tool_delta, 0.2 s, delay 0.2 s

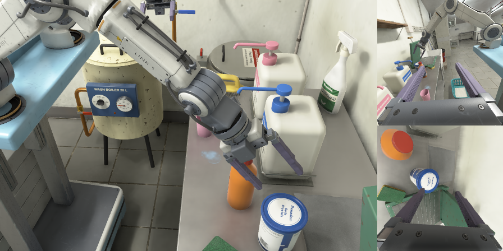R 177 518 451, 63 77 -10, 76 -64 -12, 80. L -97 416 996, 1 7 -100, -100 7 -1, 80. Camera 744, 0 65 76, 100 0 0

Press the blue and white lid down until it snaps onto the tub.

done
